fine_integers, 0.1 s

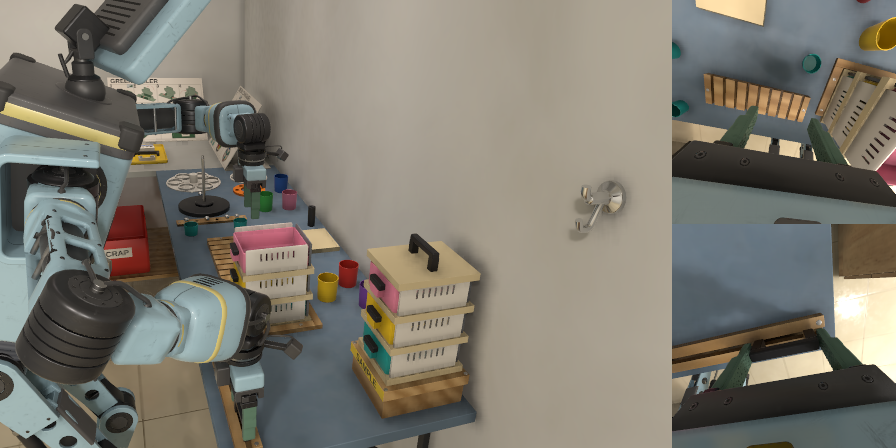R 299 -407 40, 0 0 -100, 0 -100 0, 88. L 436 146 190, 0 0 -100, 0 -100 0, 70. Base. Camera 144 -1156 738, 34 85 -40, 94 -35 6
29864,-40658,4031,31406,-45,-5,8758,43622,14569,19013,31378,-37,-25,7001,0,0,0

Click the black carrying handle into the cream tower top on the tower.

29864,-40648,4034,31407,-37,3,7503,43628,14583,18991,31396,-39,-52,7001,2,-1,0
